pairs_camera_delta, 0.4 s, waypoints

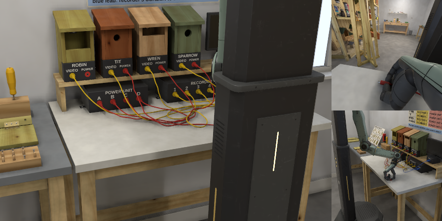R 431 56 1620, 48 76 44, 26 36 -90, 0, tips 23 40 128, 25 66 131, 8 52 89, -13 48 79. Base. Camera 630, 1 -93 -36

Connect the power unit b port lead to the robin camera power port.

position x=-8 y=-26 z=-13 rotation rx=+0.0 ry=-4.3 rz=-1.6 grip=+1 thumb thumb_x=+0 thumb_y=+5 thumb_z=-2 index index_x=+1 index_y=-5 index_z=-2 middle middle_x=+0 middle_y=+0 middle_z=-7 ring ring_x=+0 ring_y=+0 ring_z=-6 | base forward=+0 left=+0 turn_left=+0.0
